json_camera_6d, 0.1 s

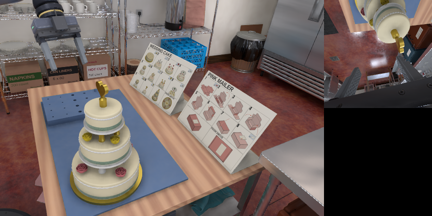R -256 -125 662, 32 94 10, 74 -31 59, 76. Base. Camera 1502, 9 -84 -53
{"arm": {"position": [-0.256, -0.125, 0.662], "rotation": [-0.590, 0.121, 0.799, 0.741, -0.313, 0.594], "gripper": 0.076}, "base": [0.000, 0.000, 0.000]}

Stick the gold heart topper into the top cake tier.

{"arm": {"position": [-0.277, -0.128, 0.656], "rotation": [-0.589, 0.122, 0.799, 0.742, -0.312, 0.594], "gripper": 0.110}, "base": [0.000, 0.000, 0.000]}
